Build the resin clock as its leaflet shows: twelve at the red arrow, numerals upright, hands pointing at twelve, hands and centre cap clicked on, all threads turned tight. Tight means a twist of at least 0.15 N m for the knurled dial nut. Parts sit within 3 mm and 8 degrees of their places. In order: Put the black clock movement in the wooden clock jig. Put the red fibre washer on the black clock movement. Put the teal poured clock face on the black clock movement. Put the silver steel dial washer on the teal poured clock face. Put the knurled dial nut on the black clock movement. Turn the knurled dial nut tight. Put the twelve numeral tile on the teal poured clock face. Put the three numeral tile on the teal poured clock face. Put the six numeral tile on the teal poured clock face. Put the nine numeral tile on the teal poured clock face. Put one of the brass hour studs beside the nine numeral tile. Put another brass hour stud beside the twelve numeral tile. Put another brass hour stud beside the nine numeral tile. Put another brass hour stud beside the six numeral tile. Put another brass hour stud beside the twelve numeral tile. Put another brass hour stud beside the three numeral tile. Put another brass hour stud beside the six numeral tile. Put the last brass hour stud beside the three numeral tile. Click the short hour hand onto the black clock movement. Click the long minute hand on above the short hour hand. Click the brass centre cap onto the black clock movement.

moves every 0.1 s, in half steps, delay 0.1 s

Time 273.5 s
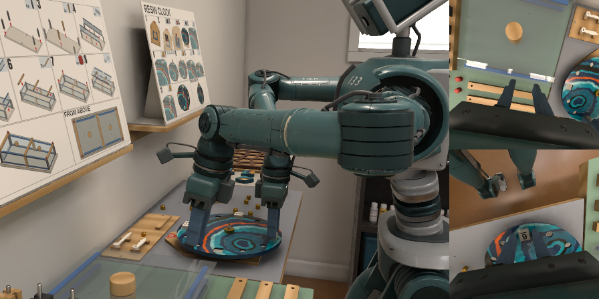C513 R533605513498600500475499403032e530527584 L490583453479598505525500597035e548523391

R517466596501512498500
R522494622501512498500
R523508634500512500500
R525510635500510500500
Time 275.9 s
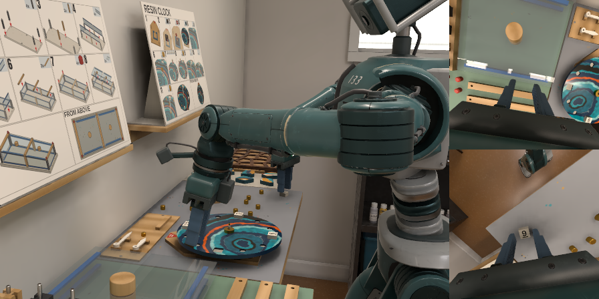C513 R552612616499600501442500418035e612528651 L490583453479598505525500597035e548523391

R500512500
hold
R500500500
R500500500500500500474
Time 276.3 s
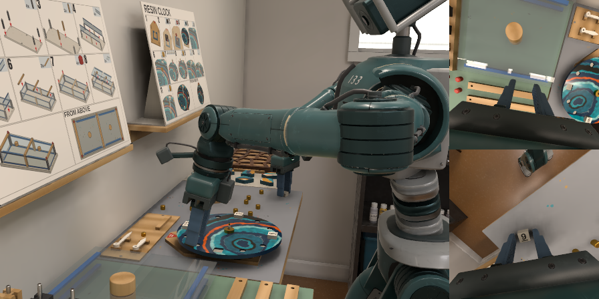C513 R551615616499600501442500418035e610529651 L490583453479598505525500597035e548523391

hold
hold
hold
hold
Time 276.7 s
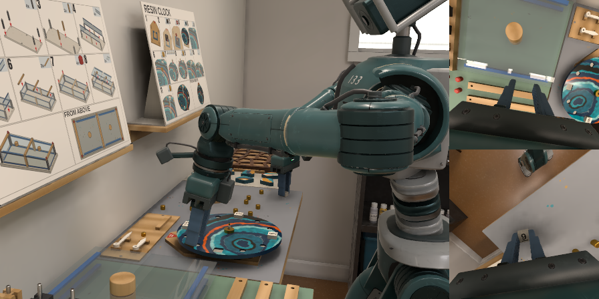C513 R551615616499600501442500418020e610529651 L490583453479598505525500597035e548523391

hold
R500486500500504500500
R499468497500510500500
R495446484500524500500
R486434464500540500500
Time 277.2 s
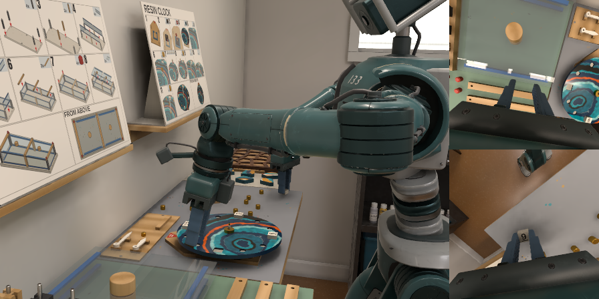C513 R551612616499600501439500420020e612528651 L490583453479598505525500597035e548523391

R472448430500556500500
R460470400500568500500
R454486381499572497500
R451492378498572499500
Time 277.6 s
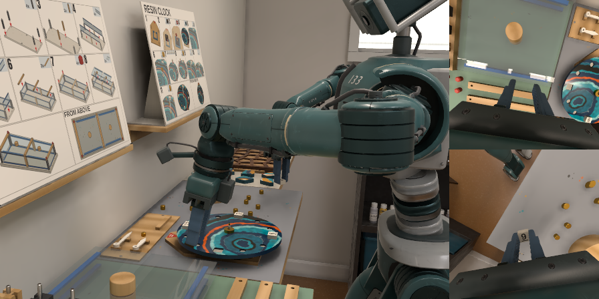C513 R545601599500600501411500455020e591525649 L490583453479598505525500597035e548523391

R452492376500572500500
R452492376499572502500e361494433
R452492376499572502500
R451494378499572502500
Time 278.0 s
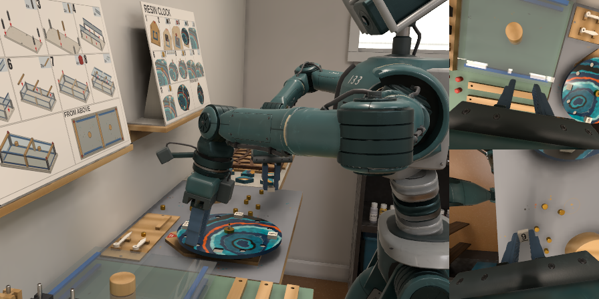C513 R536599576500600501400500499020e568524640 L490583453479598505525501597035e548523391

R451494378498572499500
R449492377497572501500
R449492377499572502500e422506392
R451492378499572502500e432502384
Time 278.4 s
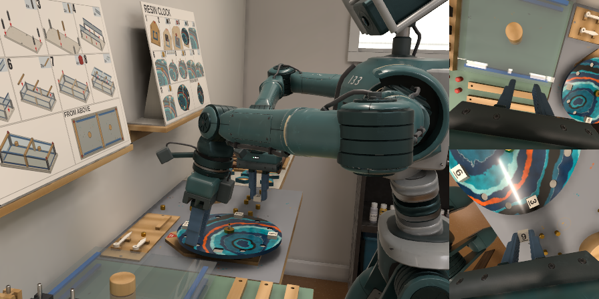C513 R524598547501600500416501554020e541526615 L490583453479598505525501597035e548523391

R449492377499572502500
R449492379499572502500
R449494379499572502500
R450494379499572502500
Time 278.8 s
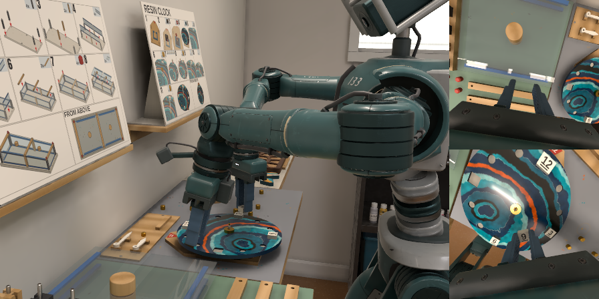C513 R515596524500600500449500586020e532527596 L490583453479598505525501597035e548524391

R451496387501570503500
R456504396501566503500
R466522425499556502500
R477538455498546504500
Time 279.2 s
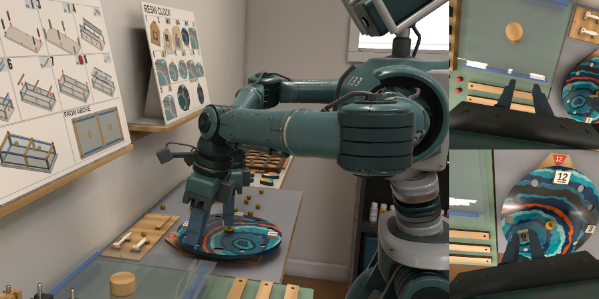C513 R506596499500600500497500600020e529529570 L490583453479598505525501597035e548524391

R487542482498532504500
R492536494499520502500
R496520500500510500500
hold
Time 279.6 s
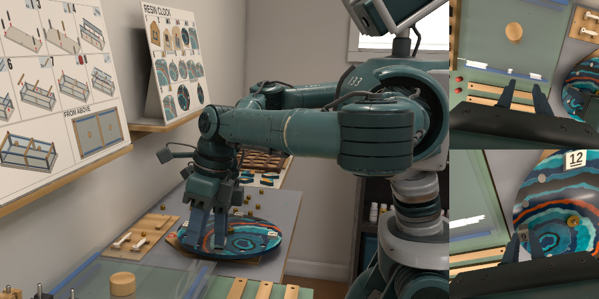C513 R503603493499600499522501598020e530534562 L490583453479598505525500597035e548524391

R499500502
hold
R499502502
R496504503
R493506501500502500500
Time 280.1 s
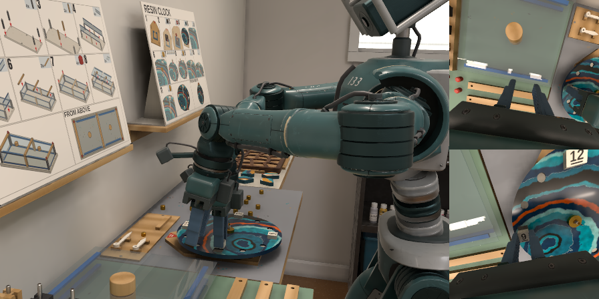C513 R502604493499600499524501597020e530535562 L490583453479598505525500597035e548524391

R493510501
R498512499
R500512500
R502512501
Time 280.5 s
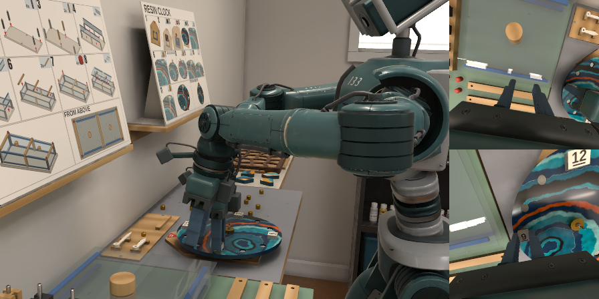C513 R501606493499600499524501597020e530536562 L490583453479598505525500597035e548524391

hold
R500504500
hold
hold
R500500500
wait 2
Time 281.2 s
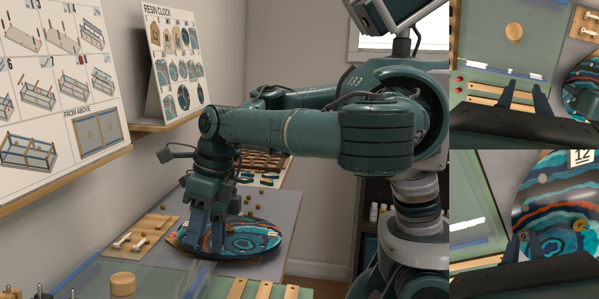C513 R501607493499600499524501597020e531536561 L490583453479598505525500597035e548524391

hold
R500500500500500500512
hold
hold
hold
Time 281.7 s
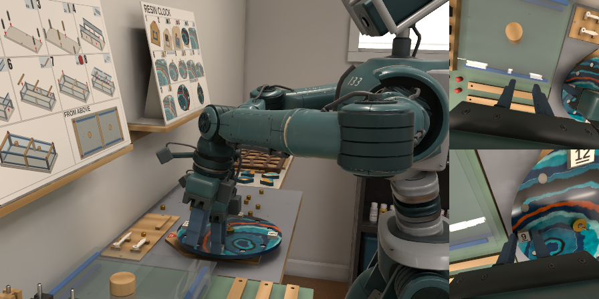C513 R501607493499600499524501597032e531536561 L490583453479598505525500597035e548524391

R500498500
R500488500502494501500
R501476503501488503500
R504456515501474507500
R506444534501460512500
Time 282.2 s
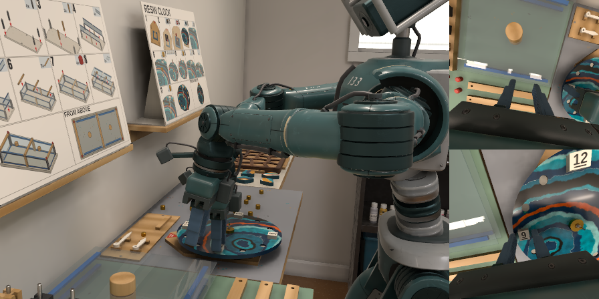C513 R502604494498600500518501598032e530533564 L490583453479598505525500597035e548524391

R515464568500448513500
R523494603499440515495
R527510621497436514500
R529512622495434515500
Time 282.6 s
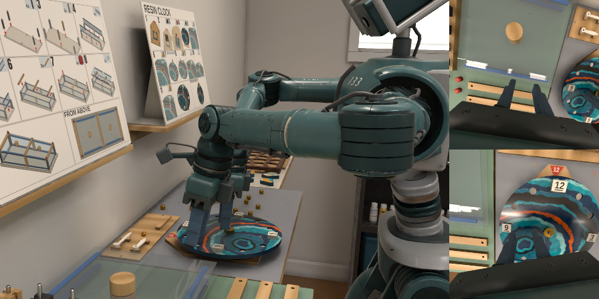C513 R505598507488599498484500599028e529527580 L490583453479598505525500597035e548524391

R530514620493434514500
R533514619491434513500
R533512619489434513500
R534512617490436511500e595496632
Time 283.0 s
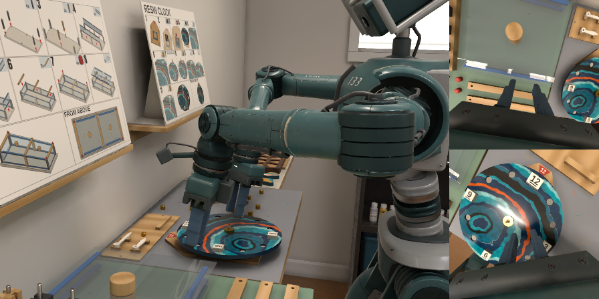C513 R511600533481597485440500580027e539526611 L490583453479598505525500597035e548524391

R534512613488438510500e606498615
R532512607487440509500e612502598
R528518596486444506500
R523524580488452505500
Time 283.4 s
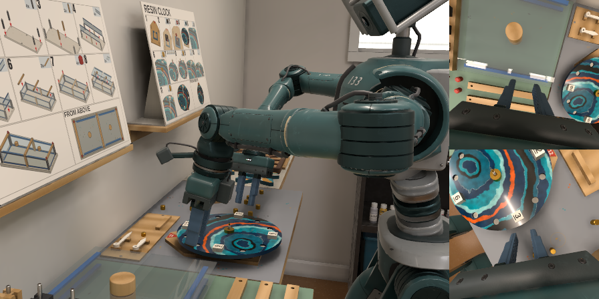C513 R518603557484593468411499545027e561527636 L490583453479598505525500597035e548523391

R516530553495470502500
R508532524
R502522505500496500500
hold
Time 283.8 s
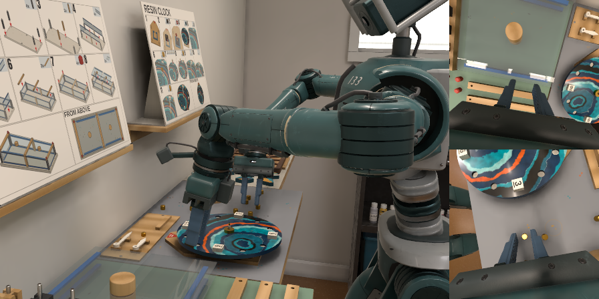C513 R522608569490591460403499523027e573530643 L490583453479598505525500597035e548523391

hold
hold
R501508498
R502516496501502498500
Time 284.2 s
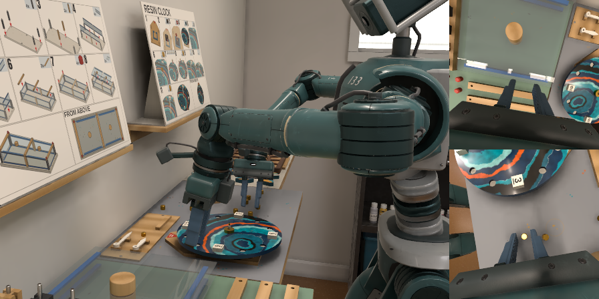C513 R522610568490591460403499522027e573531643 L490583453479598505525500597035e548523391

R503520499
R500518500
R500512500
hold
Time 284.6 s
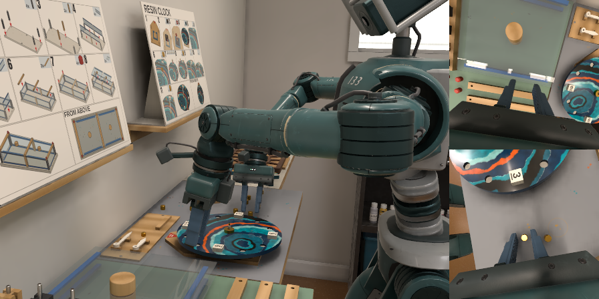C513 R522614568490591461403500523027e572532642 L490583453479598505525500597035e548523391

hold
R500500500500500500473
hold
hold
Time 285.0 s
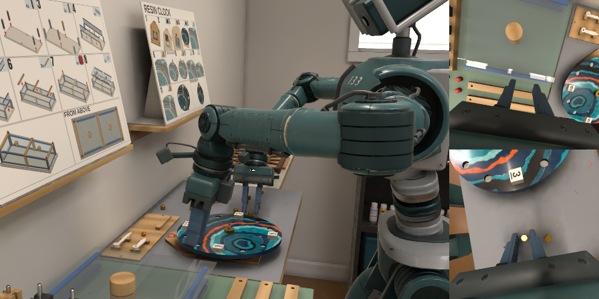C513 R522614568490591461403500523018e571532642 L490583453479598505525500597035e548523391

hold
hold
hold
R500486500
R499468497
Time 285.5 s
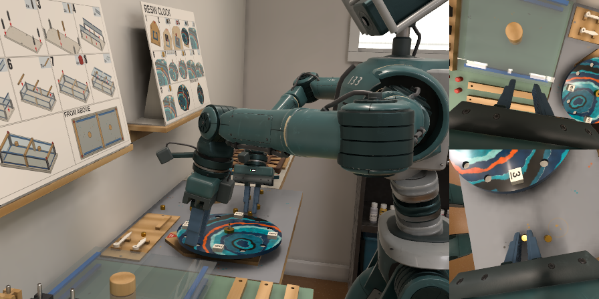C513 R522614568490591461403500523012e571532642 L490583453479598505525500597035e548523391

R490444479
R480432454e469468482 Le499500502
R464450420e431474459
R450478393e402488432
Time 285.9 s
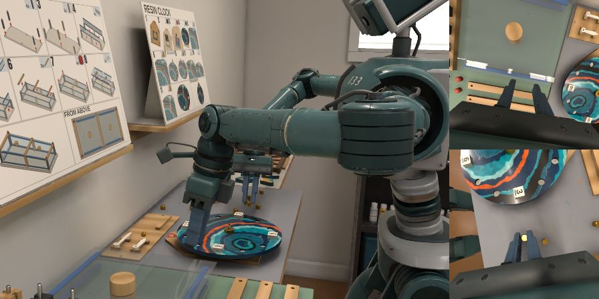C513 R520604564490591461403500524012e569528641 L490583453479598505525501597035e548523391

R442496378e394502412
R441500375499500502500e403506403
R443500376e415508397
R442500378
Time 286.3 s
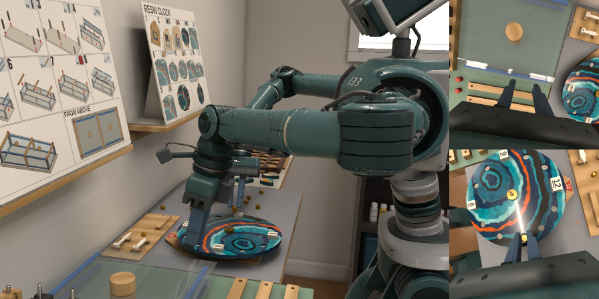C513 R507601536491592461403500523012e543527618 L490583453479598505525501597035e548523391

R442500378
R442500378
R446500388
R454502404
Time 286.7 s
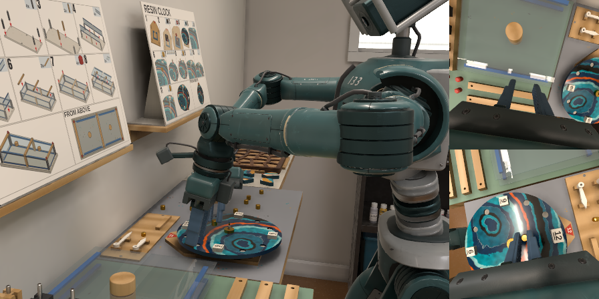C513 R495601510491591461403500523012e532531594 L490583453479598505525501597035e548523391

R469510436
R483516467
R491514491
hold
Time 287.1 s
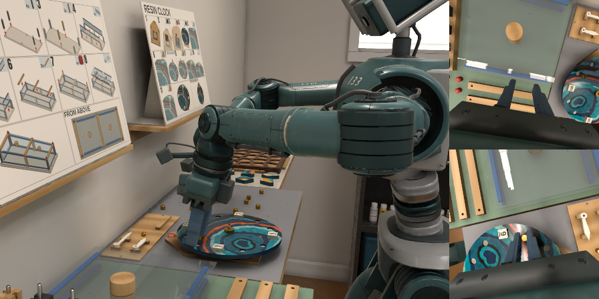C513 R490602499490591461403500523012e530534584 L490583453479598505525500597035e548523391

hold
hold
hold
R500504500
R498508499
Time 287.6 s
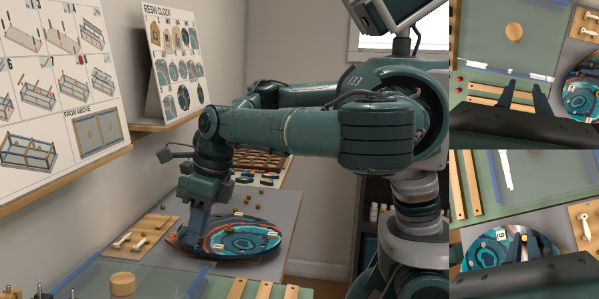C513 R489603498490591460403500523012e530535584 L490583453479598505525500597035e548523391

R498512499501500498500
R500512500
R500512500
R500510500
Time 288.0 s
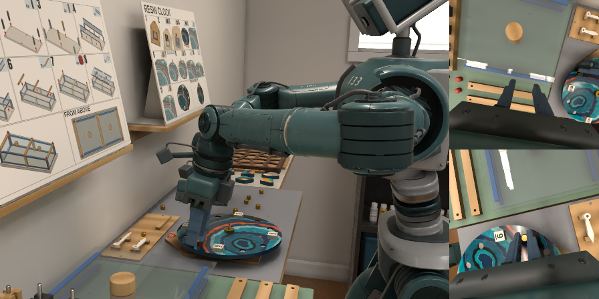C513 R489605498491591461403500523012e530536583 L490583453479598505525500597035e548523391

hold
hold
R500500500
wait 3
R500500500500500500512
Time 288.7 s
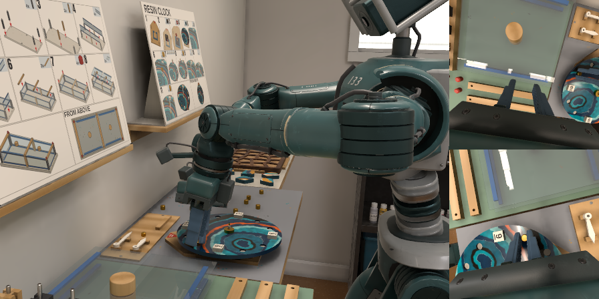C513 R489606498491592461403500523012e530536583 L490583453479598505525500597035e548523391

hold
hold
hold
R501498503500500500503
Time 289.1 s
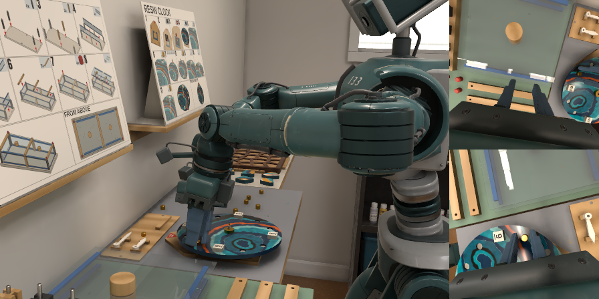C513 R489606498491592461403500523024e530536583 L490583453479598505525500597035e548523391

R503490508500498500500
R506484523502496501500
R515488554504490500500
R527496585507482499500
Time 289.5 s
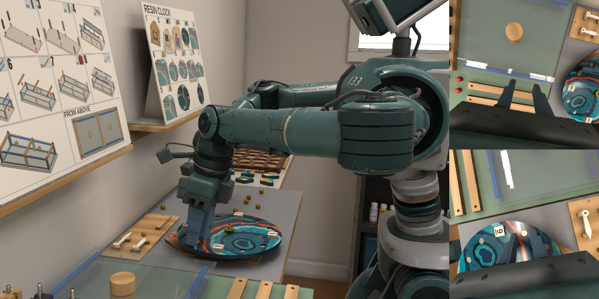C513 R490604502491592461402500521027e530535586 L490583453479598505525500597035e548523391

R534500611508478497500
R538502621510474498500
R538500626512474499500
R540500627512474499500
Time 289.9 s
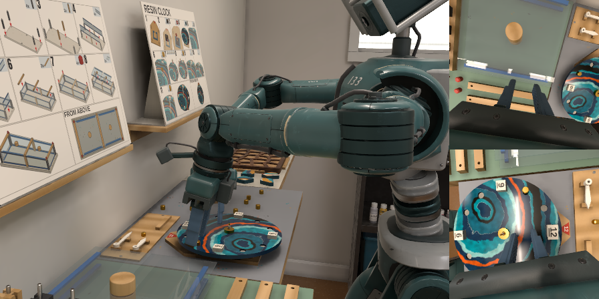C513 R498604525498594467400499505027e535533603 L490583453479598505525500597035e548523391

R539500629512474499500e550482585
R539502629511474501500e556482581
R537502628511474501500e560484577
R537504623511474501500e562490569
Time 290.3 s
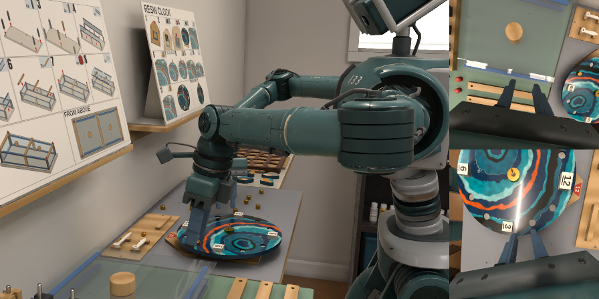C513 R507604556503597475401499484027e550528626 L490583453479598505525500597035e548523391

R533514605509478500500e555496556
R524524581506482501500
R512530544504490500500
R503528517
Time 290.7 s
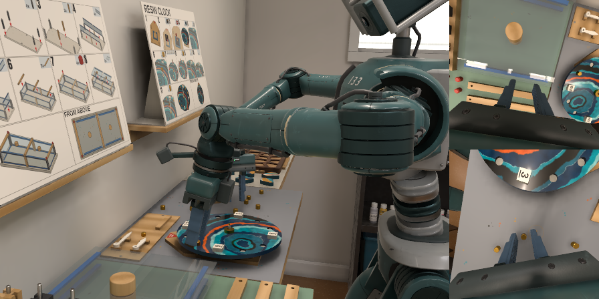C513 R512607573505598480404499471027e558528634 L490583453479598505525500597035e548523391

hold
R500504500
hold
hold
R500510500
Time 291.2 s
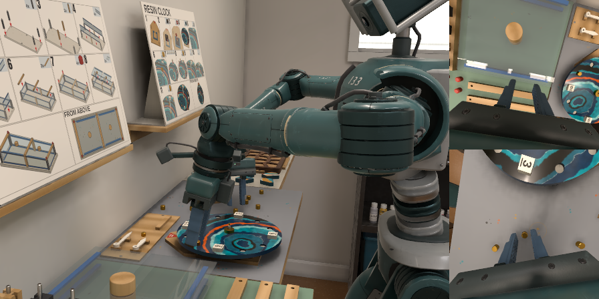C513 R512610573505598481404499471027e559530634 L490583453479598505525500597035e548523391

R503518499
R503522499
R500518500
R500512500
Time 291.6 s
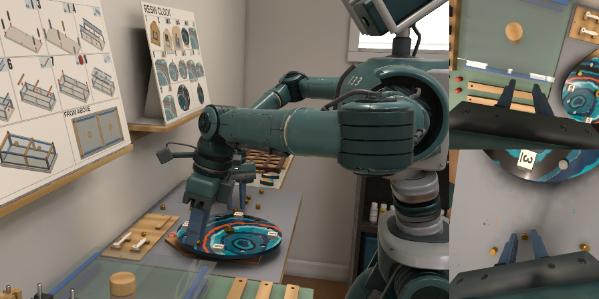C513 R513614573505598481404499471027e558532634 L490583453479598505525500597035e548523391

hold
hold
R500500500500500500473
hold
hold
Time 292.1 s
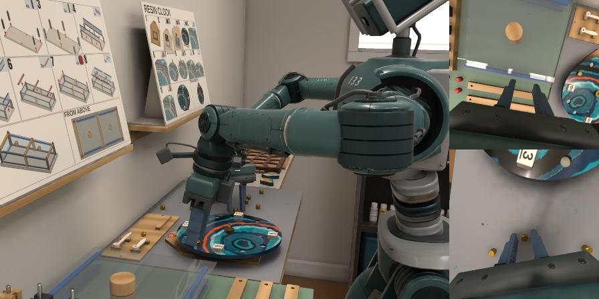C513 R513615573505598481404499471027e558532634 L490583453479598505525500597035e548523391

hold
hold
hold
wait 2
R500488500500504500500
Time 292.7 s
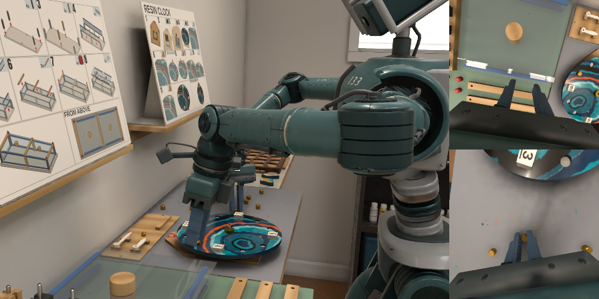C513 R513615573505598481404499471012e558532634 L490583453479598505525500597035e548523391

R499472497500508500500
R494448486500514500500
R485434468500524500500
R467450432500532500500e460472464
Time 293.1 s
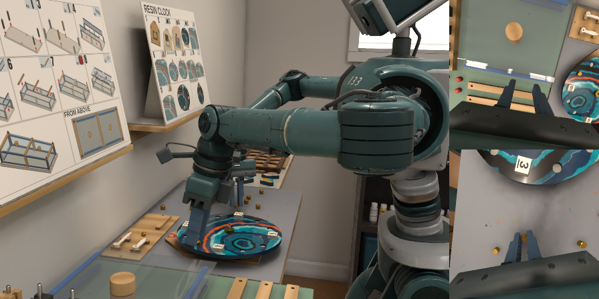C513 R512609572504598481403499477012e559529634 L490583453479598505525500597035e548523391

R453474401500536500500
R445492386500538500500
R442498382500538500500
R443500385499538502500
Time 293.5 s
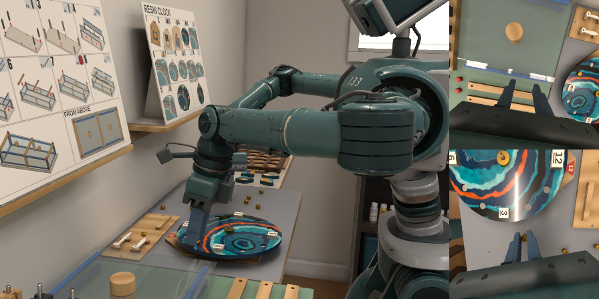C513 R502602551499598480400500506012e543527617 L490583453479598505525500597035e548523391

R443500385499538502500
R445500386499536502500
R447500387499536502500
R449500399499534502500e471502392
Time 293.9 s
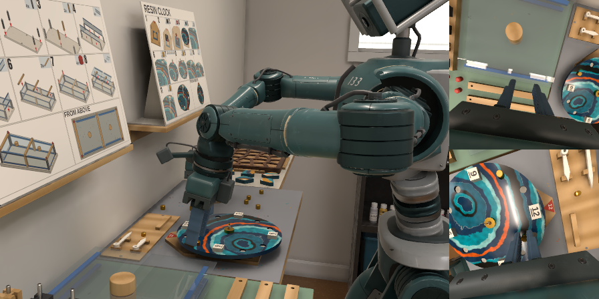C513 R491601529494598481404500529012e534528601 L490583453479598505525501597035e548523391

R458502414499528502500e481506403
R471510446499518502500
R486518475499508502500
R492512494
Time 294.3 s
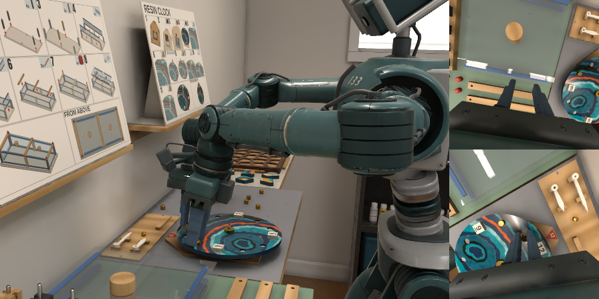C513 R483602511490598482412500547012e530530581 L490583453479598505525500597035e548523391

R498506499
R500502500
hold
hold
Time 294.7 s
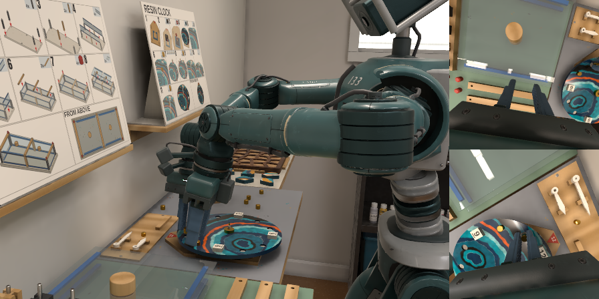C513 R482604510489598482412499548012e529531580 L490583453479598505525500597035e548523391

R500504500
R501508498503502499500
R501510498
R501512498
R500512500
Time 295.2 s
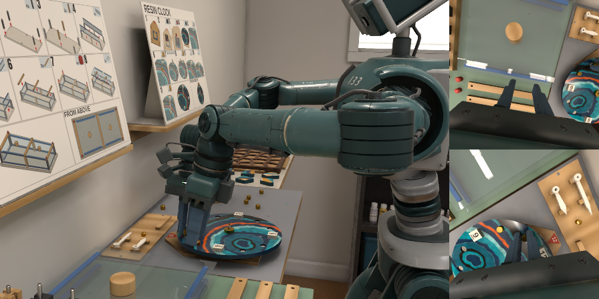C513 R482606510490598483413499549012e529532579 L490583453479598505525500597035e548523391

R500510500
R500506500
hold
hold
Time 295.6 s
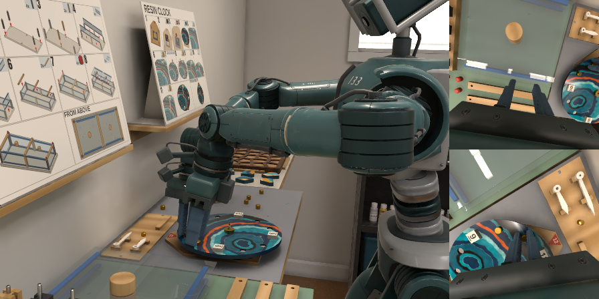C513 R482607510490598483413499549012e529533578 L490583453479598505525500597035e548523391

R500500500
hold
hold
hold
R500500500500500500512
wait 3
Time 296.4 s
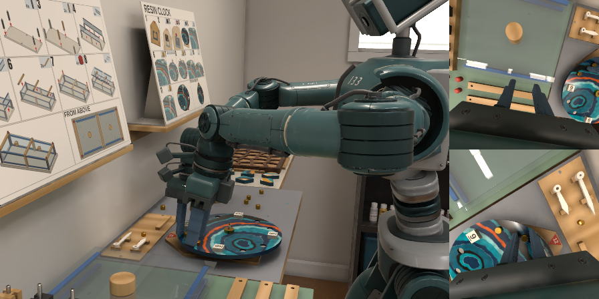C513 R482607510490598483413499549024e529533578 L490583453479598505525500597035e548523391

R499498502500500500503
R502490505500498500500
R508482515498494499500
R527484540497482501500
